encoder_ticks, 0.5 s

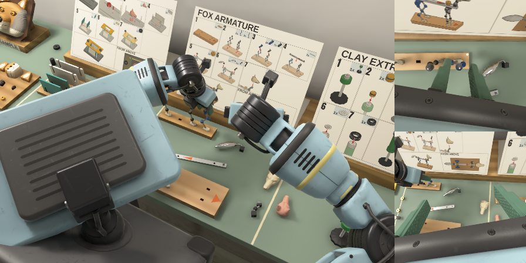R joints 133 36 -73 112 -110 85 58, 565 -96 319, 67 21 -71, 30 -95 0, 110. L joints 115 19 -75 66 -111 83 34, 696 117 120, 33 -7 -94, -21 -98 0, 31. Torso joints 362. Base. Camera -40 -293 991, 56 34 -76, 49 -87 -3
3556,2452,1214,3322,792,3015,2714,110,3355,2260,1190,2802,788,2993,2433,31,362,0,0,2048

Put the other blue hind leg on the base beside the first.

3556,2452,1214,3322,792,3015,2714,110,3341,2264,1184,2806,778,2979,2437,31,362,0,0,2048
